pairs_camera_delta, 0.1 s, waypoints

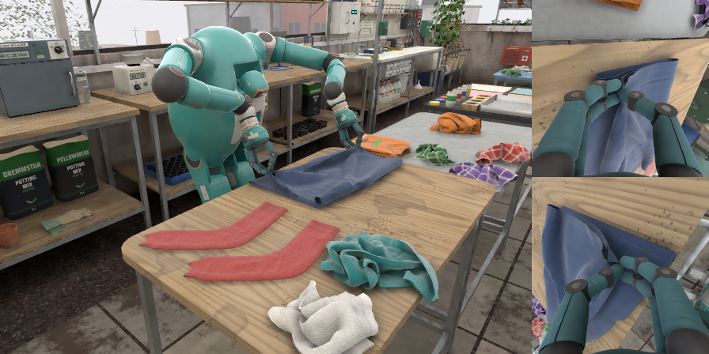R 9 -24 1244, 39 92 -2, -83 36 42, 0, tips 0 -4 142, 12 8 145, -12 6 144. L 352 -120 1470, 40 92 0, 57 -25 -78, 0, tips 0 6 142, 12 -7 145, -12 -7 145. Base. Camera 1317, -1 -92 -39

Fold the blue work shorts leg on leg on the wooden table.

R: position x=-6 y=+10 z=+8 rotation rx=-2.7 ry=-1.4 rz=-1.5 thumb thumb_x=+0 thumb_y=+16 thumb_z=-10 index index_x=+0 index_y=-16 index_z=-8 middle middle_x=+0 middle_y=-13 middle_z=-7 | L: position x=-2 y=+7 z=+5 rotation rx=-0.8 ry=+0.7 rz=-1.1 thumb thumb_x=+0 thumb_y=-17 thumb_z=-9 index index_x=+0 index_y=+14 index_z=-7 middle middle_x=+0 middle_y=+15 middle_z=-7 | base forward=+0 left=+0 turn_left=+0.0
